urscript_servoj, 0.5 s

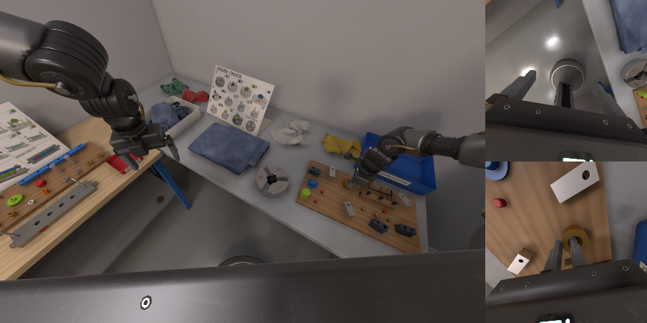R joints 85 60 -122 85 -53 0 -116, 459 -523 50, 0 0 -100, 79 -61 0, 17. L joints 129 32 -127 128 -59 18 -168, 430 240 321, 0 0 -100, 22 -98 0, 110. Torso joints 875. Base. Camera 124 -4 712, 60 -3 -80, -6 -100 0
servoj([1.4801, 1.0493, -2.1338, 1.4889, -0.9308, 0.0023, -2.0258]) # right
rq_move(215) # right
servoj([2.2572, 0.5593, -2.2194, 2.2305, -1.0303, 0.3069, -2.9245]) # left
rq_move(0) # left
set_torso([0.875])
set_base([0.000, 0.000, 0.0000])

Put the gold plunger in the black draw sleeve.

servoj([1.5447, 1.0806, -2.1202, 1.5453, -1.0007, -0.0009, -2.0119]) # right
rq_move(255) # right
servoj([2.2580, 0.5617, -2.2199, 2.2328, -1.0303, 0.3058, -2.9249]) # left
set_base([0.000, 0.000, -0.0001])
